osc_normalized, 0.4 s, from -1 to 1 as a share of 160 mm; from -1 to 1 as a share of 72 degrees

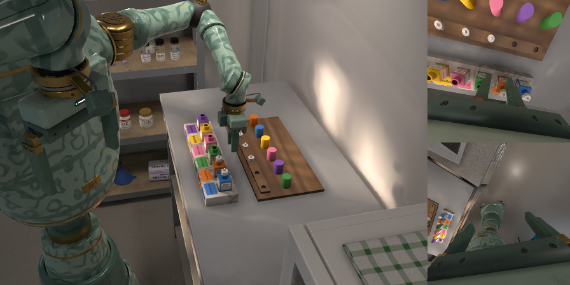R 408 -203 500, 0 0 -100, 0 -100 0, 110. L 313 403 121, 0 -1 -100, 71 -71 0, 31. Base. Camera 822 -502 879, -44 68 -59, 84 54 0

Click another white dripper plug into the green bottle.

[0.000, 0.000, 0.000, 0.000, 0.000, 0.000, -1.00, 0.129, 0.398, -0.286, -0.001, -0.003, 0.000, 0.43, 0.000, 0.000, 0.000]
